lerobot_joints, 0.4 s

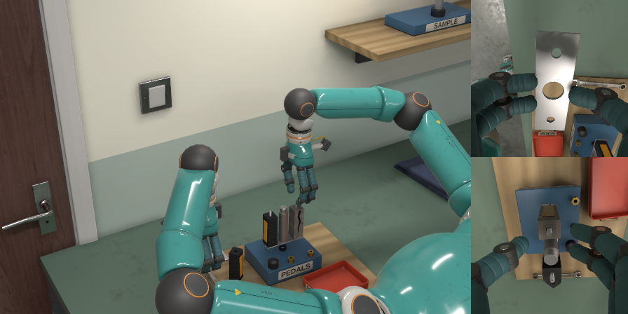R joints 139 49 -77 88 117 -100 -93, 473 -34 1076, -1 0 -100, -97 25 1, 40, tips 0 -29 145, 12 28 147, -12 28 147. L joints 154 95 -98 112 -60 104 33, 408 307 1083, 0 1 -100, 97 -26 0, 27, tips 0 26 131, 12 -18 131, -12 -19 131. Torso joints 385. Base. Camera -500 986 1962, 67 -57 -49, -65 -76 -1
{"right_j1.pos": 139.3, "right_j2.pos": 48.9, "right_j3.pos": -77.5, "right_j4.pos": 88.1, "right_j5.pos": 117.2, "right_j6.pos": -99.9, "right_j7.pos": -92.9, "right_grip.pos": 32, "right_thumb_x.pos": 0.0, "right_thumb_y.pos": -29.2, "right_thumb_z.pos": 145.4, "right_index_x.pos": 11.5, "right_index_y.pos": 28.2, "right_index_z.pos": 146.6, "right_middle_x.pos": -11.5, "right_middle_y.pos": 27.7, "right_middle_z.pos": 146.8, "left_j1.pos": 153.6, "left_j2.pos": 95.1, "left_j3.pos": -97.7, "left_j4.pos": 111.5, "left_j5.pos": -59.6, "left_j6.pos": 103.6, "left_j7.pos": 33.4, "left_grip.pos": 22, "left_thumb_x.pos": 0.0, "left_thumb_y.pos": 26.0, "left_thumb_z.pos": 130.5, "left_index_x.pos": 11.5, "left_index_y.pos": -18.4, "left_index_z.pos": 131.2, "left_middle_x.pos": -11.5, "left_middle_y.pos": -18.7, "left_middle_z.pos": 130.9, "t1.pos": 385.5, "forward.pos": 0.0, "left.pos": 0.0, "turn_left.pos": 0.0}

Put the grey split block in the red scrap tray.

{"right_j1.pos": 136.3, "right_j2.pos": 49.8, "right_j3.pos": -79.5, "right_j4.pos": 93.0, "right_j5.pos": 115.0, "right_j6.pos": -95.1, "right_j7.pos": -91.7, "right_grip.pos": 25, "right_thumb_x.pos": 0.0, "right_thumb_y.pos": -25.2, "right_thumb_z.pos": 144.9, "right_index_x.pos": 11.5, "right_index_y.pos": 24.7, "right_index_z.pos": 146.1, "right_middle_x.pos": -11.5, "right_middle_y.pos": 23.7, "right_middle_z.pos": 146.3, "left_j1.pos": 153.7, "left_j2.pos": 95.1, "left_j3.pos": -97.6, "left_j4.pos": 111.4, "left_j5.pos": -59.5, "left_j6.pos": 103.8, "left_j7.pos": 33.5, "left_grip.pos": 10, "left_thumb_x.pos": 0.0, "left_thumb_y.pos": 17.9, "left_thumb_z.pos": 127.1, "left_index_x.pos": 11.5, "left_index_y.pos": -11.8, "left_index_z.pos": 128.6, "left_middle_x.pos": -11.5, "left_middle_y.pos": -13.1, "left_middle_z.pos": 128.5, "t1.pos": 384.8, "forward.pos": -0.1, "left.pos": -0.1, "turn_left.pos": 0.0}
